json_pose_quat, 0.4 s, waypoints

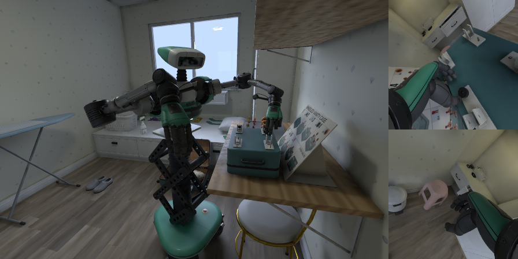R 423 -489 1117, 1 1 -100, 82 -57 0, 42, tips 15 18 125, 21 75 125, 4 76 125, -12 76 122, -28 78 109. L 526 86 1014, -1 -1 -100, -23 97 -1, 48, tips 13 -13 124, 24 -75 126, 6 -75 125, -10 -40 66, -21 -39 59. Base. Camera 753 -881 1336, -56 77 -30, 81 58 -4
{"right": {"position": [0.423, -0.489, 1.117], "rotation": [0.001, -0.886, -0.464, -0.005], "gripper": 0.042, "thumb": [0.015, 0.018, 0.125], "index": [0.021, 0.075, 0.125], "middle": [0.004, 0.076, 0.125], "ring": [-0.012, 0.076, 0.122], "little": [-0.028, 0.078, 0.109]}, "left": {"position": [0.526, 0.086, 1.014], "rotation": [0.004, 0.114, -0.993, 0.005], "gripper": 0.048, "thumb": [0.013, -0.013, 0.124], "index": [0.024, -0.075, 0.126], "middle": [0.006, -0.075, 0.125], "ring": [-0.010, -0.040, 0.066], "little": [-0.021, -0.039, 0.059]}, "base": [0.000, 0.000, 0.000]}

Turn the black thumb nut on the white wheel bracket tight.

{"right": {"position": [0.423, -0.490, 1.116], "rotation": [0.002, -0.886, -0.464, -0.005], "thumb": [0.015, 0.019, 0.124]}, "left": {"position": [0.508, 0.064, 1.014], "rotation": [0.004, 0.115, -0.993, 0.005], "gripper": 0.037, "thumb": [0.017, -0.024, 0.124], "ring": [-0.010, -0.041, 0.066]}, "base": [0.000, 0.000, -0.001]}
